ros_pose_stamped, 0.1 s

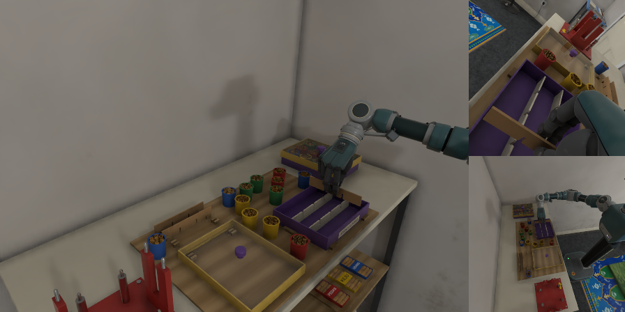R 509 -319 928, 1 7 -100, 1 100 7, 0, tips 15 39 124, 24 53 125, 6 54 125, -10 42 58, -21 41 52. Base. Camera 138 457 1412, 64 -64 -43, -70 -71 2
pose: {position: {x: 0.5089, y: -0.3190, z: 0.9276}, orientation: {x: 0.003, y: 0.999, z: 0.033, w: 0.004}}
gripper: {position: 0.0000}
thumb: {thumb_x: 0.0153, thumb_y: 0.0392, thumb_z: 0.1243}
index: {index_x: 0.0236, index_y: 0.0531, index_z: 0.1254}
middle: {middle_x: 0.0057, middle_y: 0.0538, middle_z: 0.1253}
ring: {ring_x: -0.0097, ring_y: 0.0417, ring_z: 0.0576}
little: {little_x: -0.0213, little_y: 0.0410, little_z: 0.0525}
base: {forward: 0.0000, left: 0.0000, turn_left: 0.000}

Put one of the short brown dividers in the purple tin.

pose: {position: {x: 0.5085, y: -0.3184, z: 0.9247}, orientation: {x: 0.007, y: 0.999, z: 0.041, w: 0.015}}
thumb: {thumb_x: 0.0163, thumb_y: 0.0462, thumb_z: 0.1222}
index: {index_x: 0.0227, index_y: 0.0488, index_z: 0.1244}
middle: {middle_x: 0.0056, middle_y: 0.0510, middle_z: 0.1239}
ring: {ring_x: -0.0099, ring_y: 0.0411, ring_z: 0.0582}
little: {little_x: -0.0209, little_y: 0.0411, little_z: 0.0525}
base: {forward: 0.0000, left: 0.0002, turn_left: 0.000}
